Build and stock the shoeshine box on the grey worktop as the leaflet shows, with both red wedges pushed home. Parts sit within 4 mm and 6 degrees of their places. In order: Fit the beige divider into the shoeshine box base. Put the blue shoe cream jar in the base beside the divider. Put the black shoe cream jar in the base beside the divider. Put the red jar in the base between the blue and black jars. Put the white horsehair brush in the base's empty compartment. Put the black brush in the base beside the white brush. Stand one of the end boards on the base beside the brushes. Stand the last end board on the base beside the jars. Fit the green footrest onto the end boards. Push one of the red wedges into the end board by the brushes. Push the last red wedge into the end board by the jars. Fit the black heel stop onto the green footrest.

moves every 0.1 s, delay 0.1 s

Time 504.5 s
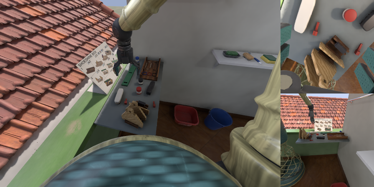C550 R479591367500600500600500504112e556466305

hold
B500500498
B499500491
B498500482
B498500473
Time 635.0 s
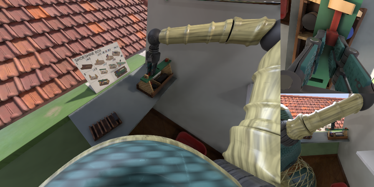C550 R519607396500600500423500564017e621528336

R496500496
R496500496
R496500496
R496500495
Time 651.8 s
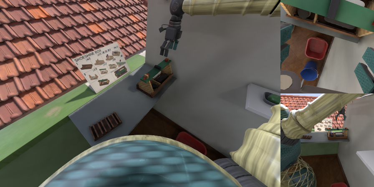C550 R545575404500600500564500577112e628507317

done
